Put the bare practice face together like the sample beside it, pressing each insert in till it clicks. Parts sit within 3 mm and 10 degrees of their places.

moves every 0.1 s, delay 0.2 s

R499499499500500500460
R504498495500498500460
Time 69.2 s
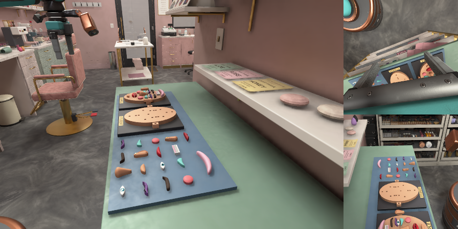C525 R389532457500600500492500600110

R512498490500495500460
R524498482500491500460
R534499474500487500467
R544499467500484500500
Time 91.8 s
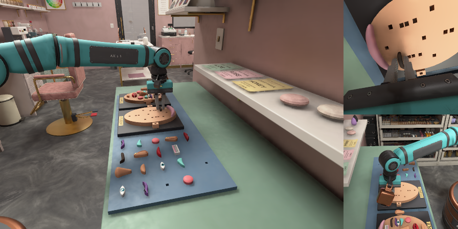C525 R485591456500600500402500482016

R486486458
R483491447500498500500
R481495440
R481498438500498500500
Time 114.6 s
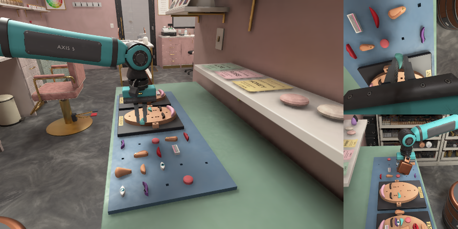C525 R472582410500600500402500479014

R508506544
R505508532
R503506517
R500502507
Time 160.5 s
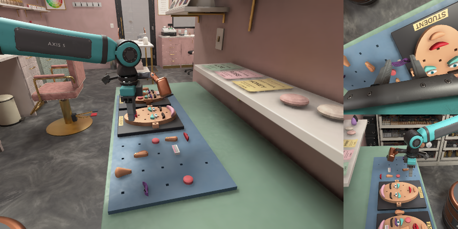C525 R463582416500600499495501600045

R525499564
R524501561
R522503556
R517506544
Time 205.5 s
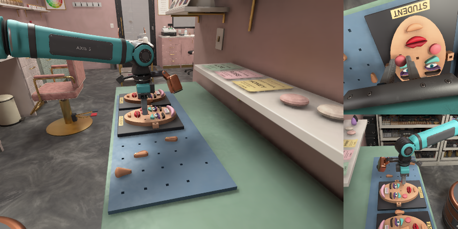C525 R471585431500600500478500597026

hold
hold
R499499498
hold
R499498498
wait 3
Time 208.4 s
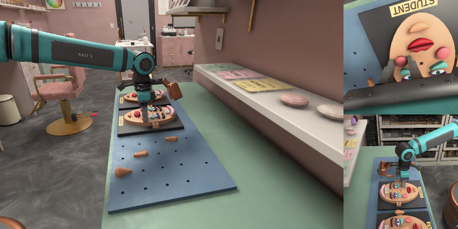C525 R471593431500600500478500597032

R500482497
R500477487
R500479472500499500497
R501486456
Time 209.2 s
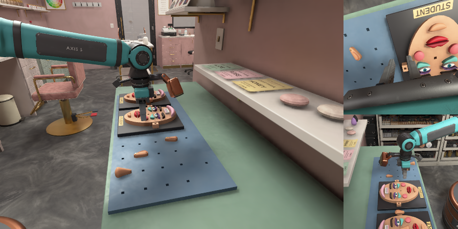C525 R471585415500600500476500597029

R501508436500498500500
R501513441
R501516449499498500500
R501519463
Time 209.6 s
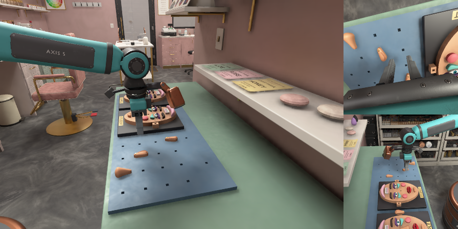C525 R471588390500600501474499597029

R501518476
R500513488
hold
hold
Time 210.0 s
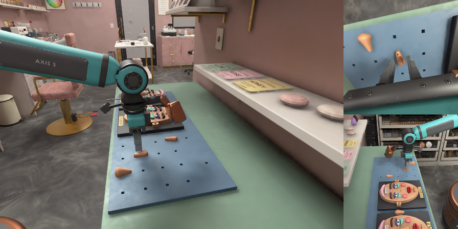C525 R471594381500600500473500596029

R499499500
hold
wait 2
R499506499
R499513499
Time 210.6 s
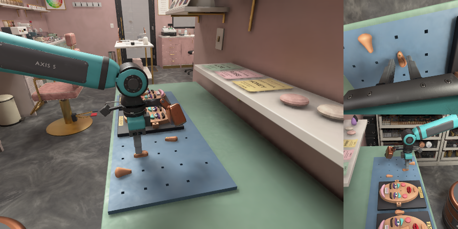C525 R471595380500600500473500596029

R499517499
R499514500
R499507500
hold
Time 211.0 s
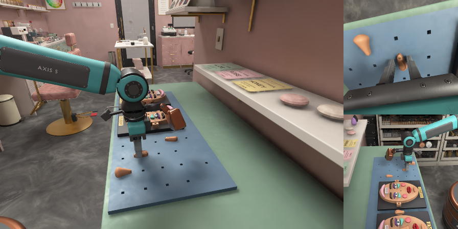C525 R471599380500600500473500596029

hold
hold
R499499499500500500471
hold
hold
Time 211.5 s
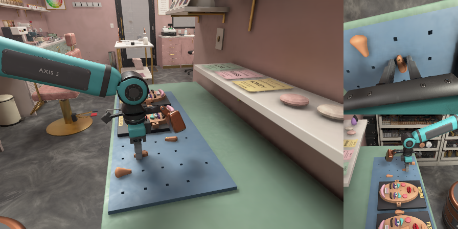C525 R471601380500600500473500596029

hold
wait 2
R499489499
R499479501
R499467507
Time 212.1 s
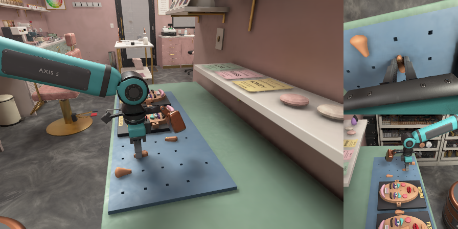C525 R471601380500600500473500596018

R499462517
R498463533
R497467548
R497476560
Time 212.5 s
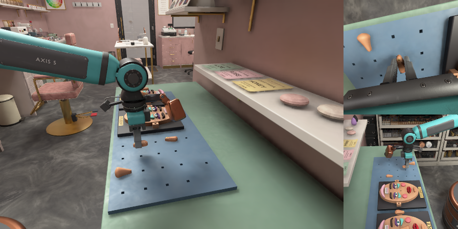C525 R471590383500600500473500596018

R497484565
R496492566501500500500
R496496566
R495498566
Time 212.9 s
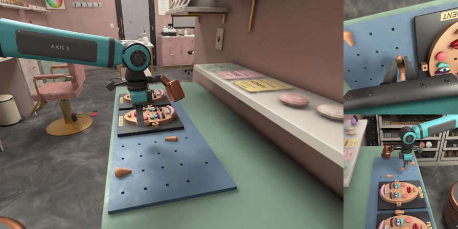C525 R471582404500600499473501596018

R496498566
R496499567
R496499567
R496499567
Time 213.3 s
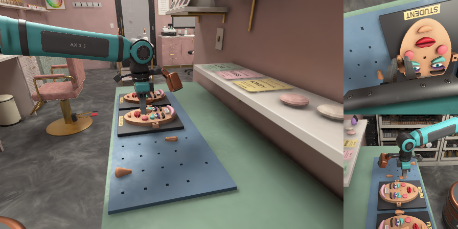C525 R470582427500600499473501596018

R496499565
R496500561
R496502555
R497505543
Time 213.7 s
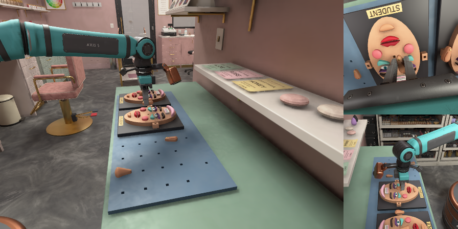C525 R470582451500600500473500596018

R498508531
R499506516
hold
hold
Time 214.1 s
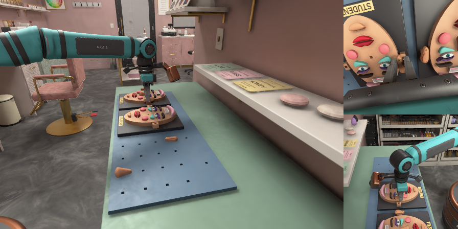C525 R470585466500600500473500596018

hold
R499499499
R499500499
R499507499
R499514499
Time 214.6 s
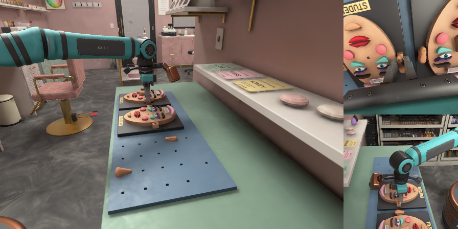C525 R470585467500600500473500596018

R499517499
R499514499
hold
R499502499
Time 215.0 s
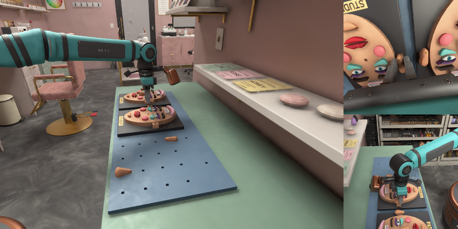C525 R470589467500600500473500596018

hold
hold
R499506499
R499512499
R499513499
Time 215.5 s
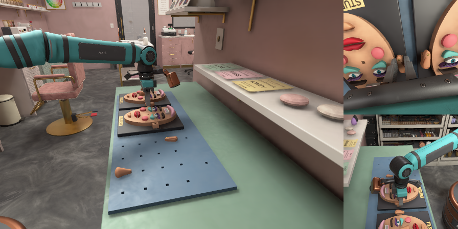C525 R470591467500600500473500596018

R499510499
R499505499
R499501499499500501510
R499499499499500501506
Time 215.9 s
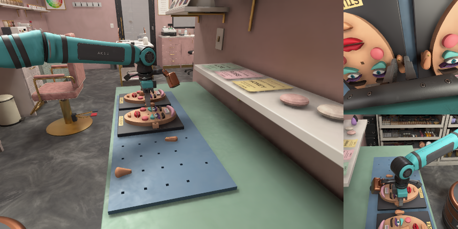C525 R470592467501600501473500596018

hold
hold
hold
hold
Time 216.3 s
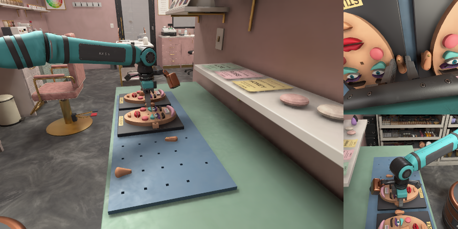C525 R470593467500600500473500596024

hold
R499490499
R500482497
R504477487
